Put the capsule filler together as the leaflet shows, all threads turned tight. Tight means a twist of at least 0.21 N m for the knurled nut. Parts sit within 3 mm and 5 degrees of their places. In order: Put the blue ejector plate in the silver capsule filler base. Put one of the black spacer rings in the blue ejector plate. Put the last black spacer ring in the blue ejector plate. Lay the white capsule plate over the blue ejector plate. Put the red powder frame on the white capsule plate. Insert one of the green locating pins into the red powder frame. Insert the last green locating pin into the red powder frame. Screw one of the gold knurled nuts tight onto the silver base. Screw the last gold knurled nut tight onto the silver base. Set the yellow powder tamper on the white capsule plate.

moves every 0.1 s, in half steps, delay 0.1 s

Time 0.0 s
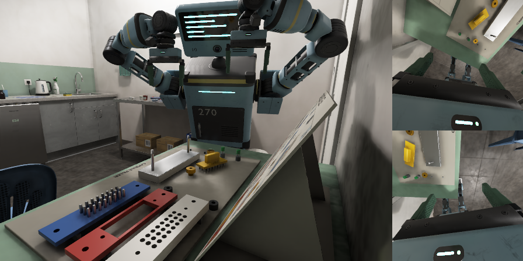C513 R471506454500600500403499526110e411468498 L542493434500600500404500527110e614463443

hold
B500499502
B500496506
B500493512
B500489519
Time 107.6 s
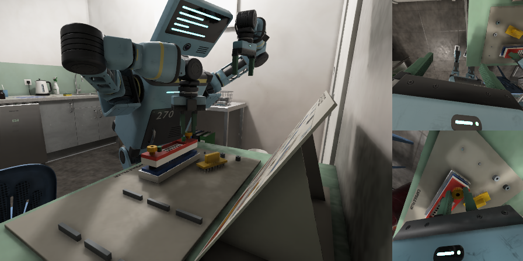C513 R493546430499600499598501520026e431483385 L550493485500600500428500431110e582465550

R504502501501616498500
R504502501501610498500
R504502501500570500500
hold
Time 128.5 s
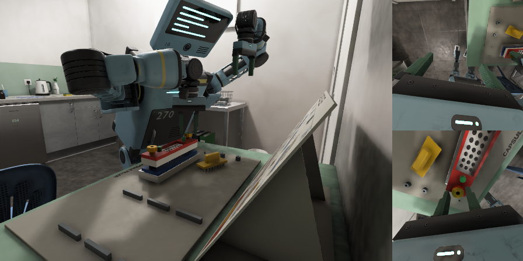C513 R493546430500600500402500482036e433496382 L550493485500600500428500431110e582465550

R498500499499384502500
R500500500499384502500
R500500500500384500500e501512498
R500500500500384500500
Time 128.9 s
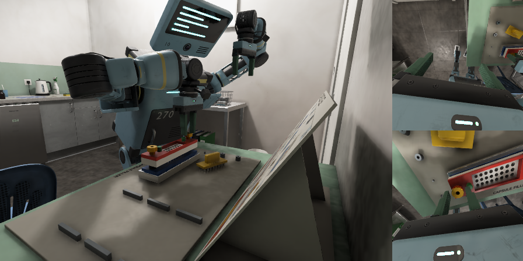C513 R493546430499600500450499413036e434499381 L550493485500600500428500431110e582465550

R500500500500392500500
R500500500500432500500
R501500498500474500500
R500500500
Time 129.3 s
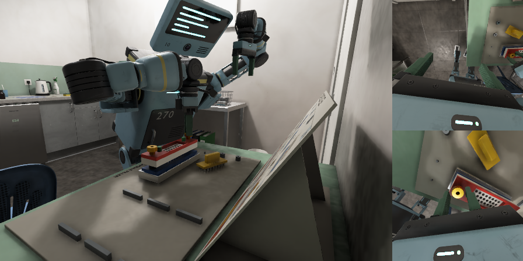C513 R493546430500600500519500402036e434502381 L550493485500600500428500431110e582465550

hold
hold
hold
R500500500500546500463e498486501
R500500500500594500500
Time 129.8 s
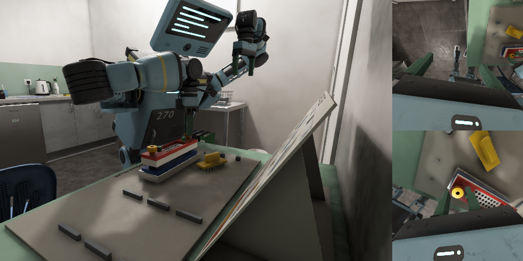C513 R493546430500600500521500402036e434502381 L550493485500600500428500431110e582465550

R500500500500612500500
R500500500500612500500e498484501
R500500500500614500500
R499500502500614500500
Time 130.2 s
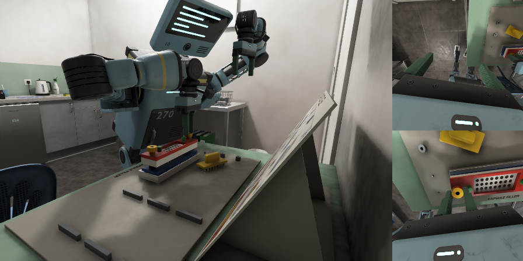C513 R493546430500600500449499414027e433499382 L550493485500600500428500431110e582465550

R499500502500614500500
R499500502500614500500e499482504
R499500502501612498500
R499500502501614498500
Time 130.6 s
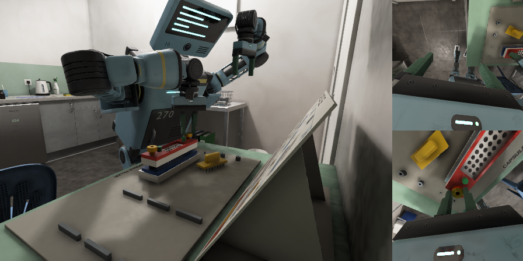C513 R493546430499600500402499480026e433496382 L550493485500600500428500431110e582465550

R499500502500614500500e496484501
R499500502500612500500
R501500502500612500500
R501500502501614498500e497484503
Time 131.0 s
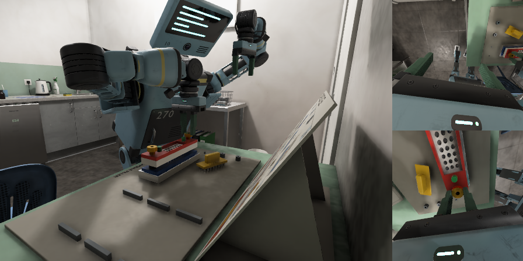C513 R493546430499600499420500560026e432493382 L550493485500600500428500431110e582464550

R501500502501614498500
R499500502500614500500
R501500502500614500500e499482504
R501500502500612500500
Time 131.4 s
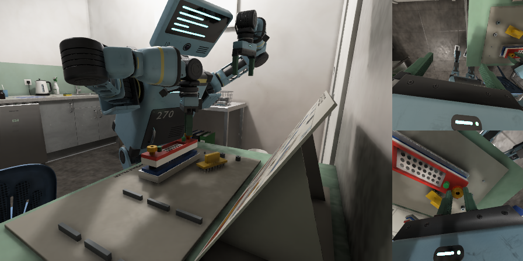C513 R493546430500600500480500598026e432490383 L550493485500600500428500431110e582465550

R502500501501612498500
R502500501501612498500e496482505
R502500501500614500500
R499500502500616500500
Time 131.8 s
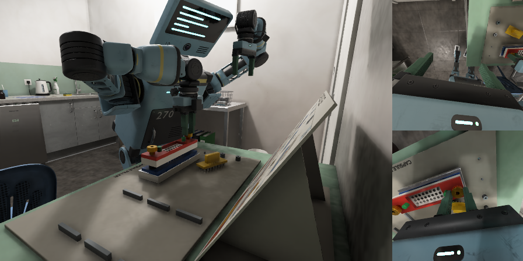C513 R493547430500600500567500575027e431486384 L550493485500600500428500431110e582465550

R499500502500616500500e498476508
R502500501500606500500
R502500501500568500500
hold
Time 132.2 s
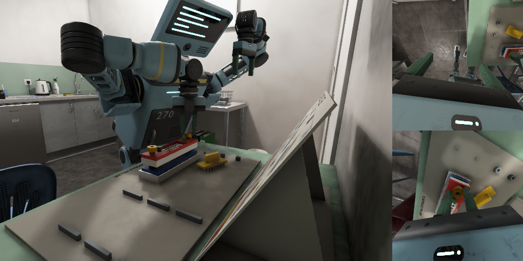C513 R493547430499600500600501502028e431482385 L550493485500600500428500431110e582465550

R500500500500504500500
hold
hold
R500500500500532500500
R500500500500562500500
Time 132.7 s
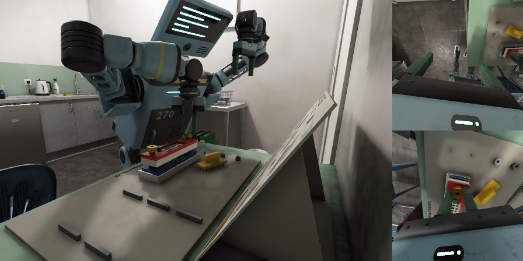C513 R493547430499600500600501491026e431482385 L550493485500600500428500431110e582465550

R500500500500576500500
R500500500500572500500
R500500500500546500500
hold
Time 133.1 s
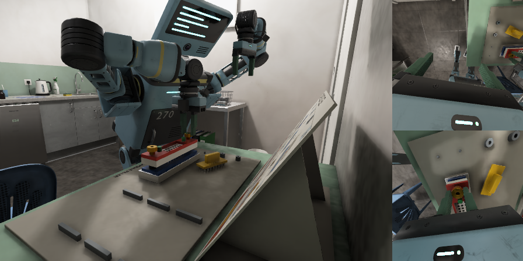C513 R493547430499600500584500445027e431480386 L550493485500600500428500431110e582465550

hold
hold
R500500500500502500510
hold
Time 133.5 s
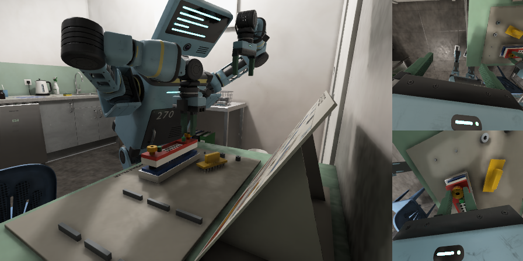C513 R493547430499600500580500440027e431480386 L550493485500600500428500431110e582465550

hold
hold
R502488499500494500500e497488503
R506466493500482500500
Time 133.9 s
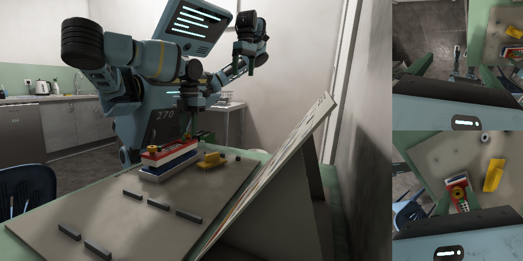C513 R493547430499600500579500439037e431480386 L550493485500600500428500431110e582465550

R511460489498462499500
R515474485500436500500
R518490482500418500500
R522502479500414500500
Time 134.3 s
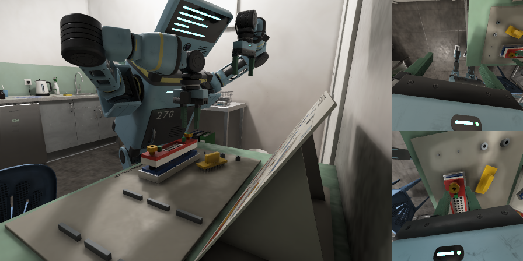C513 R495540428500600499593500463037e431478387 L550493485500600500428500431110e582465550

R525508478500412500500e512518495
R525510478500412500500
R522512479500412500500
R520512481500412500500
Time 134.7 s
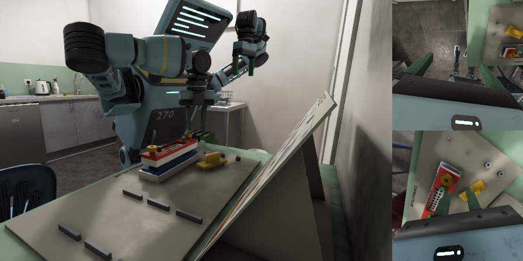C513 R500541423500600500596500527037e433483385 L550493485500600500428500431110e582465550

R518514482500412500500e510522494
R518514482499412498500e509514498
R520516481499412498500
R520518481500412500500
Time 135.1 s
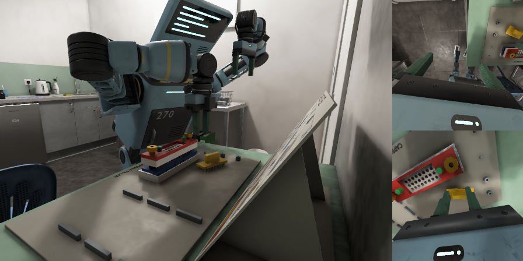C513 R504544419500600500561500580037e435488384 L550493485500600500428500431110e582465550

R522516481500414500500
R522518479500412500500
R521518479498412499500e513516499
R521518479498412499500e511514499
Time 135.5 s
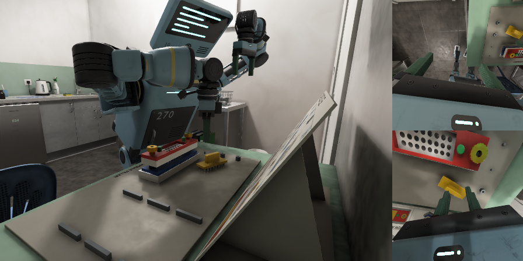C513 R509548415500600500500500600037e438493383 L550493485500600500428500431110e582465550

R519516483500422500500e513516499
R516514486500436500500e510514501
R509512490500458500500e506508500
R504504495498480499500
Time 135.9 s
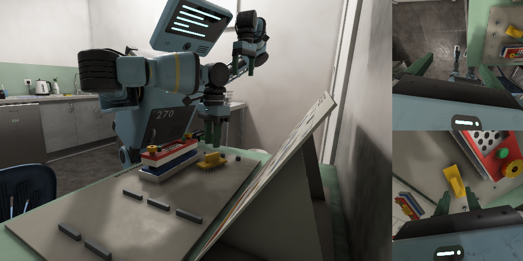C513 R513551411500600500450500587037e441496383 L550493485500600500428500431110e582464550

hold
R499500502500500500500
hold
R500512500
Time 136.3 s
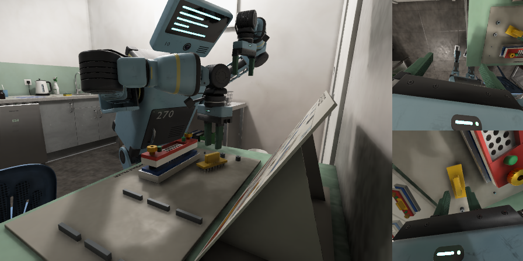C513 R513552411500600499438500579037e441496383 L550493485500600500428500431110e582464550

R500534500
R500550500
R500550500
R498538499
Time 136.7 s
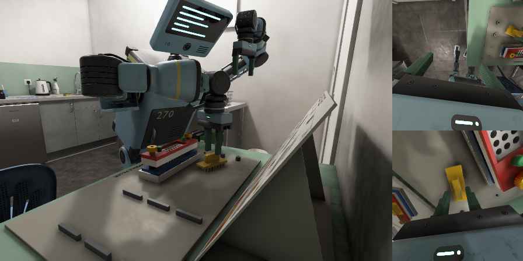C513 R513558411500600500439500579037e442500383 L550493485500600500428500431110e582464550

R498518499
hold
hold
hold
R500500500500500500463
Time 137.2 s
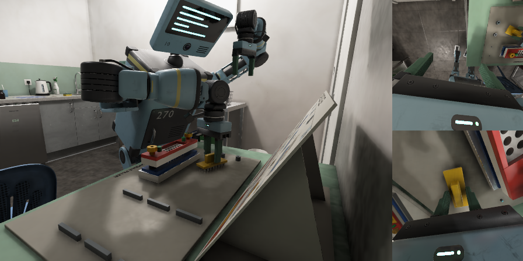C513 R513563411500600500439500579037e441502383 L550493485500600500428500431110e582464550

hold
hold
hold
hold
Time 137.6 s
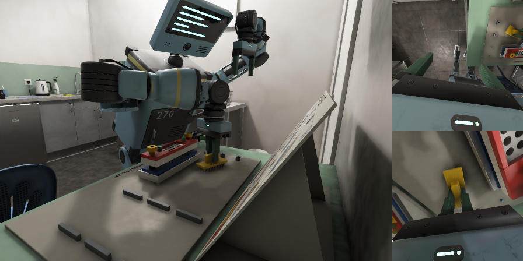C513 R513563411500600500439500579016e441502383 L550493485500600500428500431110e582464550

hold
R498494499
R490462499500496500500
R475426499500492500500
R452406499500484500500
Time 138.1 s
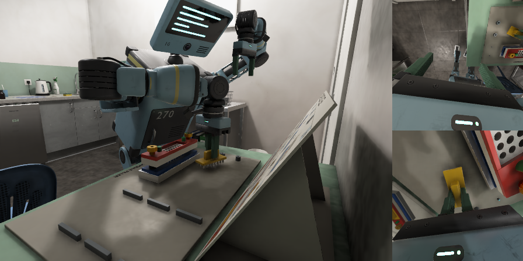C513 R512558410500600500437500578015e440501383 L550493485500600500428500431110e582465550

R428404498500476500500e432454497
R405426496500468500500
R391452496501462502500
R400476495501466502500
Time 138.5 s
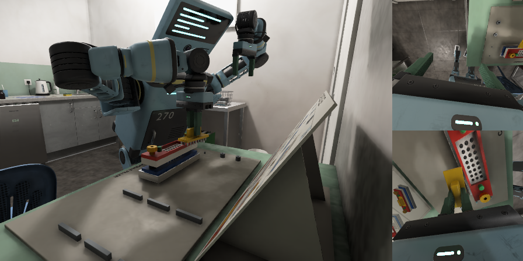C513 R498542410500600499426501567015e426493382 L550494485500600500428500431110e582466549

R420492496500472500500
R455500498500484500500
hold
R500500500
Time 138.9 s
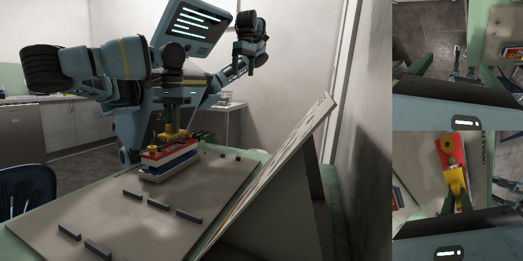C513 R481539409500600500414500551015e410495382 L550493485500600500428500431110e582465549

hold
R500502500
R500514500
R500528500
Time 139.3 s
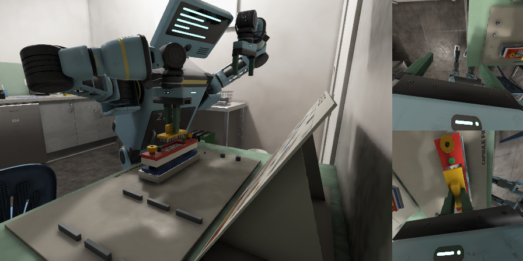C513 R481539409500600500414500551015e410495382 L550493485500600500428500431110e582465549

R500532500
R500530500
R500522500
R500516500
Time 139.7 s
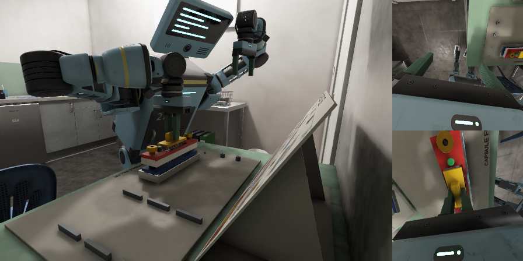C513 R481546409500600500414500551015e410498382 L550493485500600500428500431110e582465549

R500514500
R500512500
R500506500
hold
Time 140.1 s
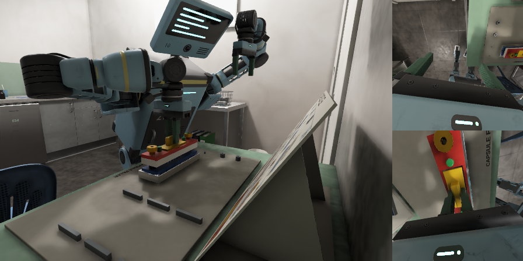C513 R481548409500600500414500551015e409499381 L550493485500600500428500431110e582465549

R500500500
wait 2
R500506500
R500514500
hold
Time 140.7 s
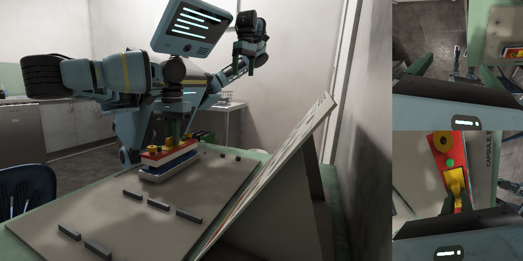C513 R481550409500600500414500551015e409500381 L550493485500600500428500431110e582465549

hold
R500504500500500500513
hold
hold
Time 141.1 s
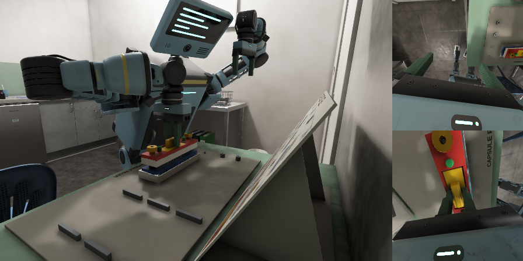C513 R481551409500600500414500551028e409500381 L550493485500600500428500431110e582465549

hold
R500494500
R500470500
R499442502
R496420513e507462506
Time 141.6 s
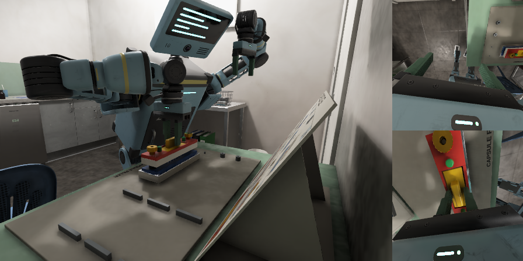C513 R481548409500600500414500551028e409500381 L550493485500600500428500431110e582465549

R493410525e506452508
R491410539e512450510
R488418549502500501500e514454510
R489436545e512460510
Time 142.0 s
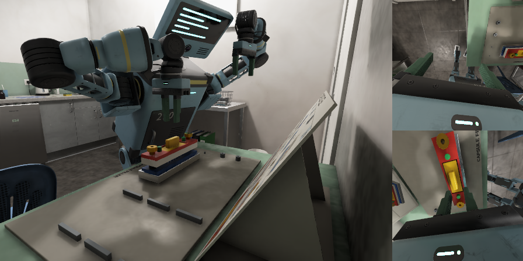C513 R480530414500600500414500551028e411490383 L550493485500600500428500431110e582465549

R490454535
R495476519
hold
hold
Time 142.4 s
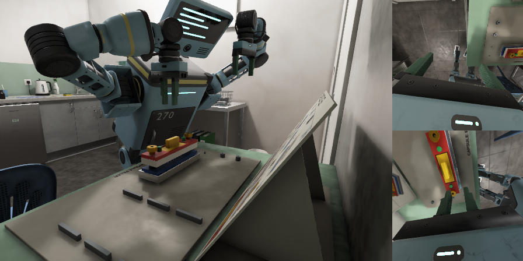C513 R478519422500600500414500551028e413484385 L550493485500600500428500431110e582465549

R501500498
hold
hold
hold
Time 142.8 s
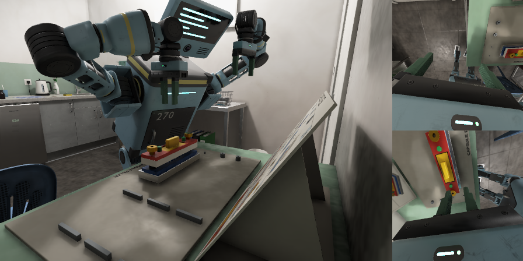C513 R478519421500600501414500551028e413484385 L550493485500600500428500431110e582465549

hold
hold
hold
hold
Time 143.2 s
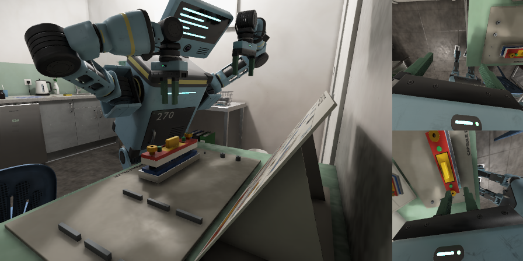C513 R478519421500600501414500551028e413484385 L550493485500600500428500431110e582465549

hold
hold
hold
hold
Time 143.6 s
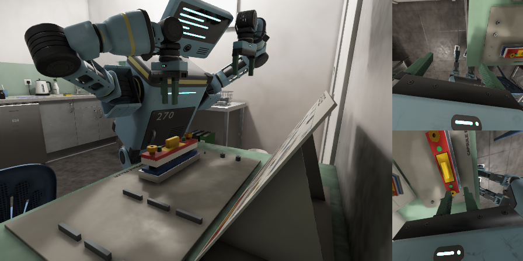C513 R478519421500600501414500551028e413484385 L550493485500600500428500431110e582465549

done
